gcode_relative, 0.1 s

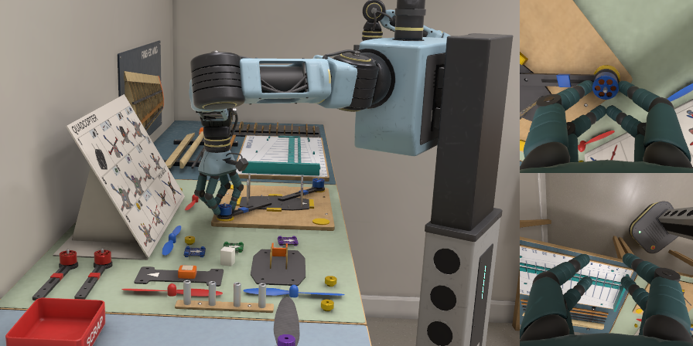R 326 -423 254, 0 0 -100, -70 71 0, 42, tips 19 -29 131, 19 29 131, -19 29 131, -19 -29 131. L 392 232 37, -1 -3 -100, 18 98 -3, 30, tips 19 22 131, 19 -24 131, -19 -8 126, -19 7 126. Base. Camera -494 1422 509, 53 -81 -26, -84 -55 2

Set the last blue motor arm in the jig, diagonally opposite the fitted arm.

T1 G91 G1 X0.0 Y0.0 Z0.0 A0.0 B0.0 C0.0 S42.0
T2 G91 G1 X0.1 Y0.0 Z5.7 A0.0 B0.0 C0.0 S42.3
T2 M100 (thumb) 0.0 5.0 0.0
T2 M100 (index) 0.0 -4.0 0.1
T2 M100 (middle) 0.0 -11.8 2.1
T2 M100 (ring) 0.0 11.8 2.1
